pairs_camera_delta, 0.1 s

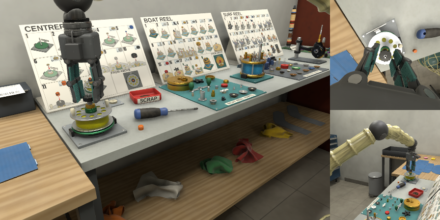R -197 -43 634, 3 92 39, 100 1 -9, 39. Base. Camera 313, -3 -92 -39

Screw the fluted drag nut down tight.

position x=-1 y=-1 z=+1 rotation rx=-0.8 ry=-23.4 rz=-10.0 | base forward=+0 left=+0 turn_left=+0.0
